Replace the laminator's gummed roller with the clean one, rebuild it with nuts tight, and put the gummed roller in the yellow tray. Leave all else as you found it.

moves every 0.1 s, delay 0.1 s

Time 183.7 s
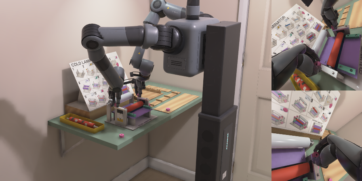C518 R503670757501600500493500600016t516531623i525563624m506562624r487540563e531549768 L472670716501600499507499400015t517469623i525438624m506437624r487460561e452562629

R498500503499555500500t505532486m500485493r500500497 L499500502500556500500t503475490i499511496m500512495
R499500503499555500500t506532485i499483494m500484492r500500497 L500500502500555499500t502479493i499509497m500510496r500499498
R500500503499555500500i499484494m500485492 L500500503500555499500t501482494i499507498m500508497r500499498e499508531
R501500503500556500500t506529488i499486495m500486494r500501498 L501500503500556500500t501484495i500506498
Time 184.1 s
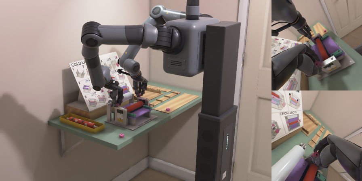C518 R503671757501600499568500573015t516531623i525563624m506562624r487540559e533559772 L472670716501600500432500427016t517470623i525438624m506437624r487459558e451563639

R501500503500556500500t505526489m500488494 L502500503500556500500m500507497r500499499
R502500502499555500500t505524490i499487495r500501499 L502500503500556500500t501482494i499507498m500508497
R502500502499555500500t504523491i499488496m500489495r500501499e519513517 L503500503500555500500t501477492i499509497m500510496r500498499
R503500502500555500500t504522491m500490495r500501499 L503500502499555500500t501473490i499511496m500512495
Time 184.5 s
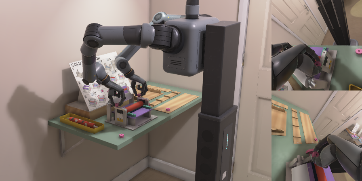C518 R503670757501600499600499510016t517531623i525564624m506562624r487541558e537566777 L472670716501600501400501491016t518470623i525437624m506437624r487458557e453566653

R503500501500556500500t504525490i499487496m500489495r500501499 L504500502499556500500t501472489i499512496
R503500500500556501500t504526490m500488495 L504500502499556500500
R503500500500555501500t504529488i499485495m500487494 L505499501500556500500
R503500499499555500500 L505499501500556500500e520488533
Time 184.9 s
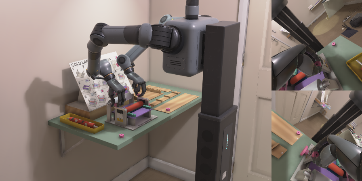C518 R503670758500600500575499433016t517531623i525564624m506562623r486542557e548570786 L472670716501600500425501566015t518469623i525437624m506437624r486457556e459567670

R503499499499556500500 L505500500499556500500t501474490e521484530
R503500498499556501500t505529488e546494518 L505500499499556500500e519482525
R503500498499556501500 L505499499500556500500t500476491i499511496m500511495
R502500497500555500500 L504500499500555500500m500511496
